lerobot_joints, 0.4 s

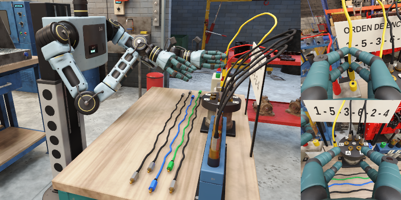R joints 25 7 -30 121 -20 -85 118, 575 -120 198, 90 -9 -42, -7 -100 6, 41, tips 19 -29 131, 19 28 131, -19 28 131, -19 -28 131. L joints 53 15 -59 88 -25 -51 154, 693 12 229, 99 -15 -1, -15 -98 -11, 0, tips 18 3 129, 19 -10 130, -19 -10 129, -19 6 128. Torso joints 637. Base. Camera 704 -1022 417, -28 90 -34, 95 30 0
{"right_j1.pos": 24.6, "right_j2.pos": 6.5, "right_j3.pos": -30.4, "right_j4.pos": 121.3, "right_j5.pos": -19.5, "right_j6.pos": -85.3, "right_j7.pos": 118.4, "right_grip.pos": 37, "right_thumb_x.pos": 18.6, "right_thumb_y.pos": -28.7, "right_thumb_z.pos": 131.2, "right_index_x.pos": 18.6, "right_index_y.pos": 28.4, "right_index_z.pos": 131.2, "right_middle_x.pos": -18.6, "right_middle_y.pos": 28.3, "right_middle_z.pos": 131.3, "right_ring_x.pos": -18.6, "right_ring_y.pos": -28.3, "right_ring_z.pos": 131.3, "left_j1.pos": 52.7, "left_j2.pos": 15.5, "left_j3.pos": -59.0, "left_j4.pos": 88.1, "left_j5.pos": -24.9, "left_j6.pos": -50.6, "left_j7.pos": 154.3, "left_grip.pos": 0, "left_thumb_x.pos": 18.2, "left_thumb_y.pos": 3.0, "left_thumb_z.pos": 128.8, "left_index_x.pos": 18.6, "left_index_y.pos": -10.1, "left_index_z.pos": 129.5, "left_middle_x.pos": -18.6, "left_middle_y.pos": -10.4, "left_middle_z.pos": 128.7, "left_ring_x.pos": -18.6, "left_ring_y.pos": 6.2, "left_ring_z.pos": 128.2, "t1.pos": 636.9, "forward.pos": 0.0, "left.pos": 0.0, "turn_left.pos": 0.0}

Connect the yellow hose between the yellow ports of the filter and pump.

{"right_j1.pos": 24.6, "right_j2.pos": 6.5, "right_j3.pos": -30.4, "right_j4.pos": 121.3, "right_j5.pos": -19.5, "right_j6.pos": -85.3, "right_j7.pos": 118.4, "right_grip.pos": 37, "right_thumb_x.pos": 18.6, "right_thumb_y.pos": -28.7, "right_thumb_z.pos": 131.1, "right_index_x.pos": 18.6, "right_index_y.pos": 29.1, "right_index_z.pos": 131.0, "right_middle_x.pos": -18.6, "right_middle_y.pos": 28.8, "right_middle_z.pos": 131.2, "right_ring_x.pos": -18.6, "right_ring_y.pos": -28.7, "right_ring_z.pos": 131.1, "left_j1.pos": 52.7, "left_j2.pos": 15.3, "left_j3.pos": -59.1, "left_j4.pos": 87.9, "left_j5.pos": -25.5, "left_j6.pos": -50.4, "left_j7.pos": 154.5, "left_grip.pos": 0, "left_thumb_x.pos": 18.4, "left_thumb_y.pos": -25.1, "left_thumb_z.pos": 107.4, "left_index_x.pos": 18.6, "left_index_y.pos": 32.5, "left_index_z.pos": 92.7, "left_middle_x.pos": -18.6, "left_middle_y.pos": 29.1, "left_middle_z.pos": 95.7, "left_ring_x.pos": -18.6, "left_ring_y.pos": -31.8, "left_ring_z.pos": 94.5, "t1.pos": 636.9, "forward.pos": 0.0, "left.pos": 0.0, "turn_left.pos": 0.0}
